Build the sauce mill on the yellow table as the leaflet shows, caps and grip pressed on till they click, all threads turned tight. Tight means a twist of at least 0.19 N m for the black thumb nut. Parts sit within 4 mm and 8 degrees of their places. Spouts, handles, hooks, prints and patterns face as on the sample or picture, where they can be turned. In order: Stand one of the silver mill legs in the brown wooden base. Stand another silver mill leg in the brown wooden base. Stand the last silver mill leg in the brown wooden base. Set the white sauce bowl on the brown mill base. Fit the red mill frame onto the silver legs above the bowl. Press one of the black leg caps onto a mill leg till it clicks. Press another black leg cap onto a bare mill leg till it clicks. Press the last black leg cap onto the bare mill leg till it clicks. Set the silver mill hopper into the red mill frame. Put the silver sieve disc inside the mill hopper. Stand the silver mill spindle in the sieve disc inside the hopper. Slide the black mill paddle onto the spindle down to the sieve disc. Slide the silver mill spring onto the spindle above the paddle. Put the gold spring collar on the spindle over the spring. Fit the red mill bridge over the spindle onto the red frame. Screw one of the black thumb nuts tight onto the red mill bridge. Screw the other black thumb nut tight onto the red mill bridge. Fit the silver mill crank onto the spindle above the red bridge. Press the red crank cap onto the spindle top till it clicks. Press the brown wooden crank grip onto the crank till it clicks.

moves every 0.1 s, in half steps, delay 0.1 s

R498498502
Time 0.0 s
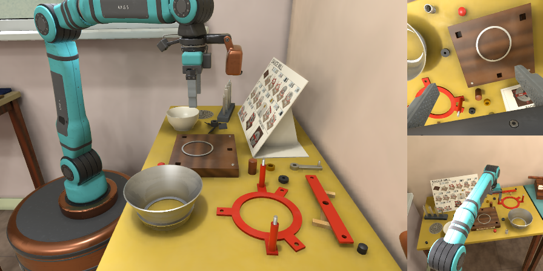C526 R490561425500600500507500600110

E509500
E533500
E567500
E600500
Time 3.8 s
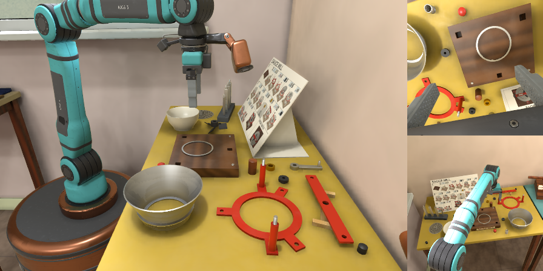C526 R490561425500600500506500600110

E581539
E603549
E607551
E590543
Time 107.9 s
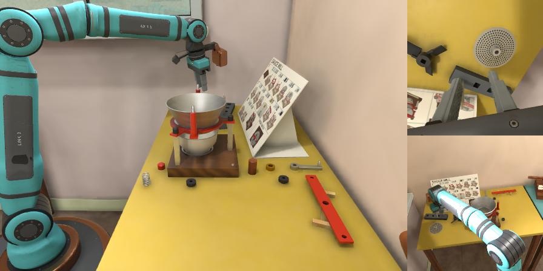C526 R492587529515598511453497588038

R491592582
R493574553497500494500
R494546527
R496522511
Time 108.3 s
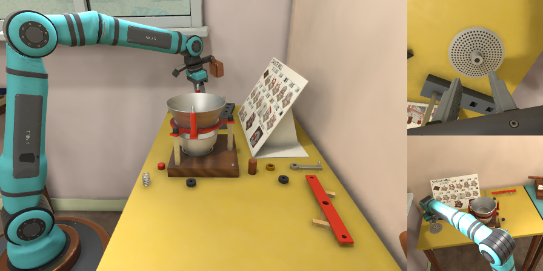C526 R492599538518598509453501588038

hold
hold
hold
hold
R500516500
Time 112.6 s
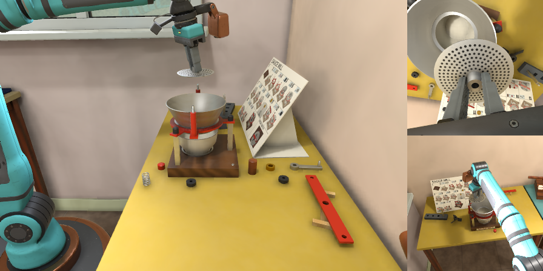C526 R490551445518598510453499588019

R498584462
R495554484
hold
R497508498
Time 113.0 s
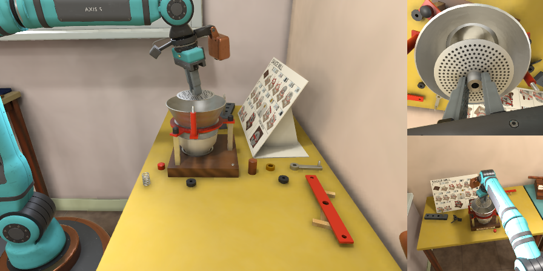C526 R490562440518598510453500588019

hold
hold
hold
R497518501
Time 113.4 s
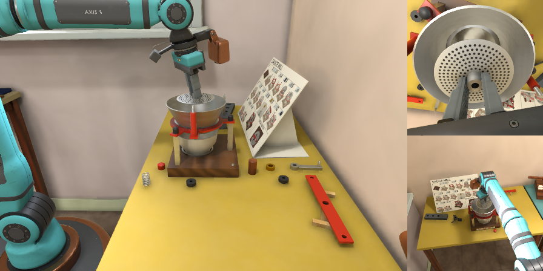C526 R490563440518598510453500588019

R497542501
R499566502
R499574502
R497572501
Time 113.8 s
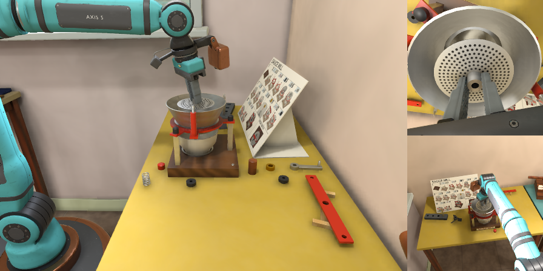C526 R490572440518598509453500588019

R497562501
R498548499
R498536499
R498520499
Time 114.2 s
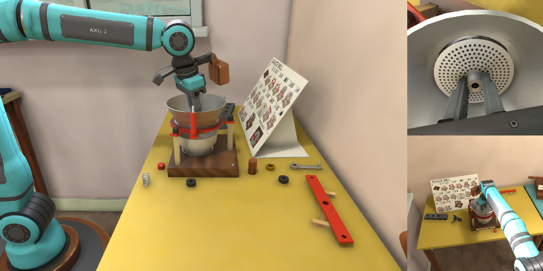C526 R490580440518598510453500588019

hold
hold
hold
hold
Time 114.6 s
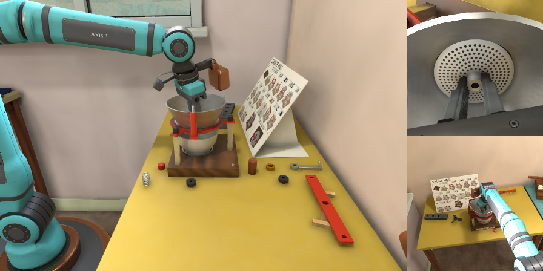C526 R490583440518598510453500588019

R497502501
R496508500
R496512500
R497512498
R498508499
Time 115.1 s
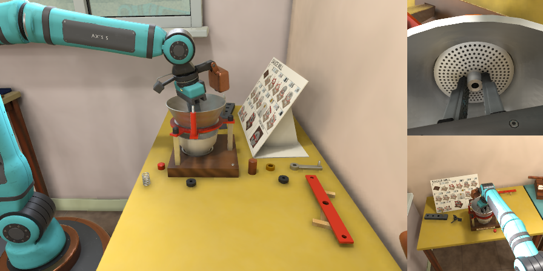C526 R490585440518598510453500588019

hold
hold
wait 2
R498500499500500500513
hold
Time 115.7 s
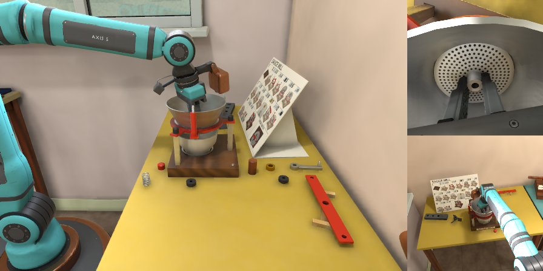C526 R490585440518598510453500588032

hold
hold
R496496500
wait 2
R497472501
R497444501
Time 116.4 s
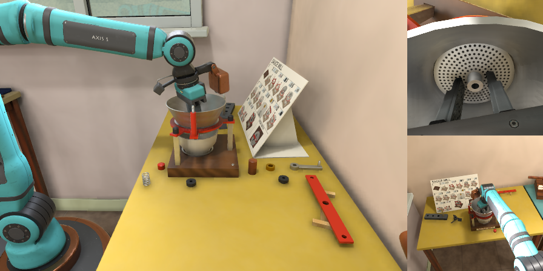C526 R490585440518598510453500588032

R500402504
R503374515500504500500
R512364541501512503500
R520374572502520505500
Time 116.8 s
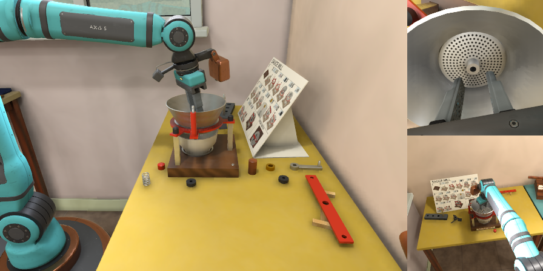C526 R491570442518598509454500589032

R533404605502530510500
R540438631501536512493
R545468646501542513500
R547492654501544513500
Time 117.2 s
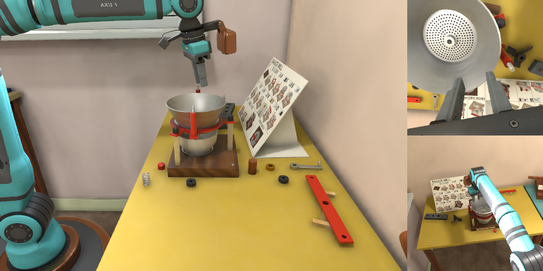C526 R496556458514599507469497595025

R546510656500544513500
R544526654499544512500
R544540651498544512500
R543552647499542512500
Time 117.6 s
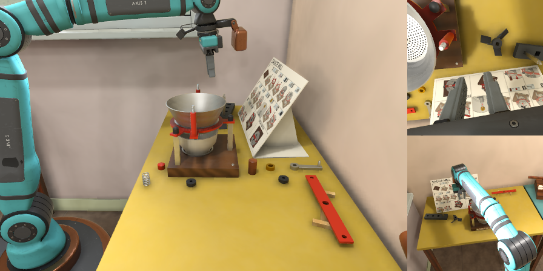C526 R505558486508600503497497600025

R543562644500542510500
R541570639498540510500
R537578631499538508500
R533582618497534507500
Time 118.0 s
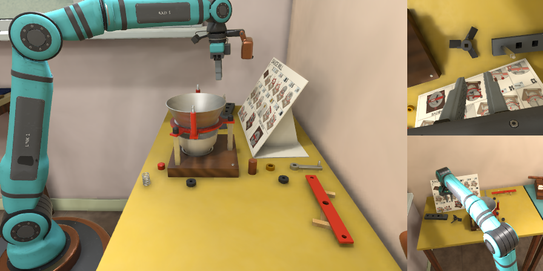C526 R512569509502600501520499598025

R524578589499526504500
R515566558499516504500
R507544531501508502500
hold
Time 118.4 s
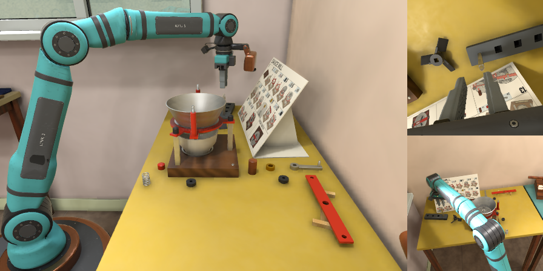C526 R515580520500600500531500595025

hold
hold
hold
R497518499500494500500
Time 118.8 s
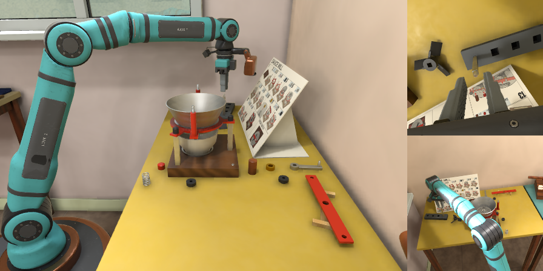C526 R516582521500600500532500595025

R499540498500488500500
R499564498
R499574498
R498566499
